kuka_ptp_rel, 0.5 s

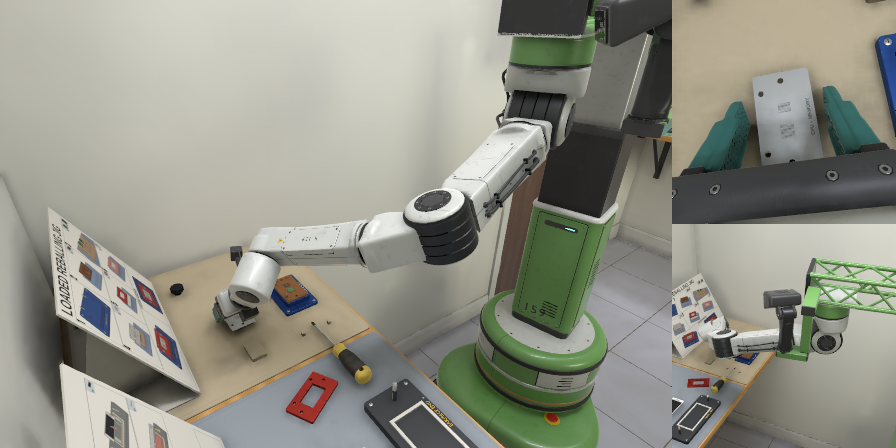R joints -9 77 105 78 71 37 45, 846 -389 24, -11 -66 -74, -99 16 0, 70. Torso joints 471. Base. Camera 1189 316 630, -61 -64 -47, -71 70 -3

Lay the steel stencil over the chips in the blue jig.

PTP_REL {A1 0.14, A2 0.13, A3 0.17, A4 -0.10, A5 0.03, A6 -0.02, A7 -0.57}
GRIP(48.9)
